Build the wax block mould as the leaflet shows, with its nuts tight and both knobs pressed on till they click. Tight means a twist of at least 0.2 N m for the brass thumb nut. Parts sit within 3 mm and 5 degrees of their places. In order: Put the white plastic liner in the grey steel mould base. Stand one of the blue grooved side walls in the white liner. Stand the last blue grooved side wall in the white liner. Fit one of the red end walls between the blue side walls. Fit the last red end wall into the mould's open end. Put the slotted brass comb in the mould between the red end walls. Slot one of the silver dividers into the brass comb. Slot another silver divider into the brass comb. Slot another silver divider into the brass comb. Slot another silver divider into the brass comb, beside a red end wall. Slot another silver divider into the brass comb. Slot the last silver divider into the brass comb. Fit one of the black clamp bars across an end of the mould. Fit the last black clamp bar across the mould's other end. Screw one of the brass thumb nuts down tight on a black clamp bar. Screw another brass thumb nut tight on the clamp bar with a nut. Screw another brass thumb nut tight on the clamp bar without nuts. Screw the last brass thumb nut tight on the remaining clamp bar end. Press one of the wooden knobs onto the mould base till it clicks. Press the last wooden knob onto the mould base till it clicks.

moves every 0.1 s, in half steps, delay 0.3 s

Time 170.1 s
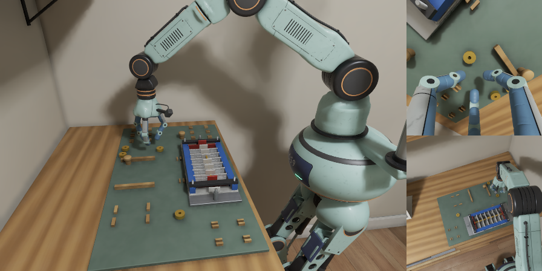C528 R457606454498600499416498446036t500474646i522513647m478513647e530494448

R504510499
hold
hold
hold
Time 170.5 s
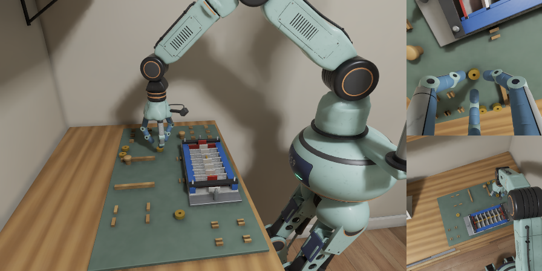C528 R465607451499600500434499425036t500474646i522513647m478513647e533490446

R498504500500492500500
R498508500500482500500
R500514500500478500500
R500518500500480500500
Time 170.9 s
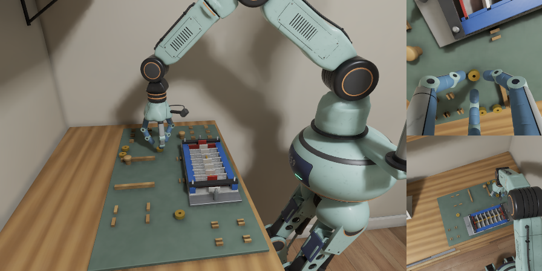C528 R465608451499600500435499424036t500474646i522513647m478513647e532490446

R500522500500488500500
R500520500500496500500
R500516500
R500508500t500504500i496497500m504497500
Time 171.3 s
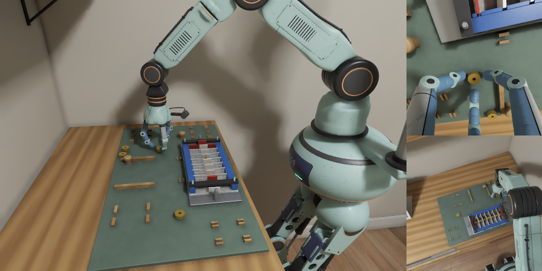C528 R464612451499600499447499415036t500474646i522513647m478513647e531492446

R500504500
Rt500504500i496497500m504497500
Rt500504500i495498500m505498500
Rt500504500i495498500m505498500
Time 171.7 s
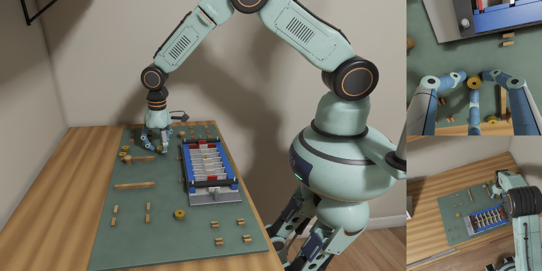C528 R465614451499600499448499415030t500477646i520511647m480511647e530494446

Rt500504500i495498500m505497500
Rt500504501i500499500m505497500
Rt500499500m503498499
Rt500504498i493496497m507496497
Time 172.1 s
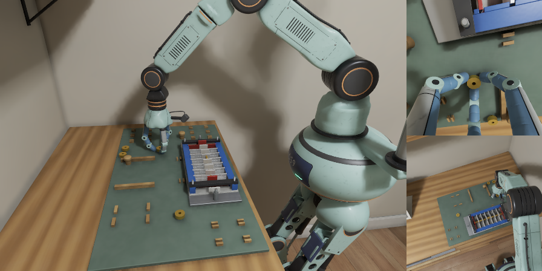C528 R464614451499600499448499415022t500481646i516510647m483510647e530494446

Rt500508496i487493494m511493494
R500498500t500512495i484491492m514492492
R500484500t500511495i486492492
R502468502500498500500
R508454500500492500500t500509496i489493494m511493494
